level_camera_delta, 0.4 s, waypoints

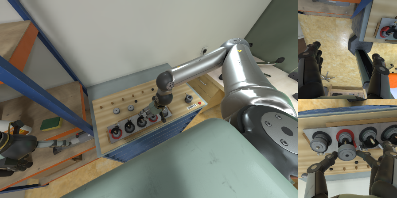R 32 580 310, -16 97 20, -89 -5 -45, 45, tips 0 -33 145, 23 89 139, 0 30 146, -23 89 139. L -409 444 56, 0 100 0, 90 0 43, 126, tips 0 76 145, 23 -74 147, 0 -74 147, -23 -74 147. Base. Camera 1549, 0 81 58, 100 0 0

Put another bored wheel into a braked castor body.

R501513501502500500485t500505499i500500500m500494499r500500500 L500500500 B500500500
